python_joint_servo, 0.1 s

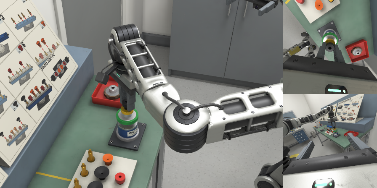R joints 10 36 14 117 -62 79 -45, 377 -181 261, 18 98 -7, 98 -18 -6, 110. L joints 78 51 -72 86 82 -99 -78, 496 302 131, 0 0 -100, 93 -36 0, 26. Torso joints 430. Base. Camera 34 909 807, 43 -63 -65, -82 -57 1
right.servo_j([0.175, 0.636, 0.240, 2.050, -1.075, 1.378, -0.785])
right.gripper.move(0.110)
left.servo_j([1.369, 0.894, -1.253, 1.507, 1.437, -1.723, -1.358])
left.gripper.move(0.026)
torso.move(0.430)
base.move(0.000, 0.000, 0.000)

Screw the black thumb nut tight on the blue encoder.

right.servo_j([0.171, 0.633, 0.238, 2.048, -1.077, 1.378, -0.791])
left.servo_j([1.375, 0.902, -1.274, 1.509, 1.445, -1.701, -1.867])
left.gripper.move(0.000)
torso.move(0.432)
